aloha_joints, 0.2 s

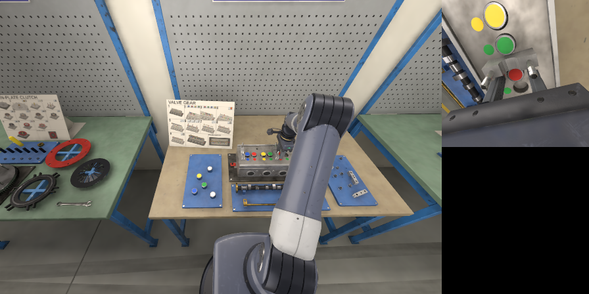R joints 18 54 70 1 57 71, 571 -166 115, -1 1 -100, 100 1 -1, 42. Torso joints 588. Base. Head 0 48. Camera 21 153 778, 67 0 -74, 0 -100 0
[0.318, 0.936, 1.222, 0.010, 0.996, 1.237, 0.38, 0.588, 0.000, 0.000, 0.000, 0.001, 0.838]

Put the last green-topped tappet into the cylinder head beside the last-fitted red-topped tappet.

[0.318, 0.905, 1.216, 0.010, 1.032, 1.237, 0.38, 0.588, 0.000, 0.000, 0.000, 0.000, 0.837]
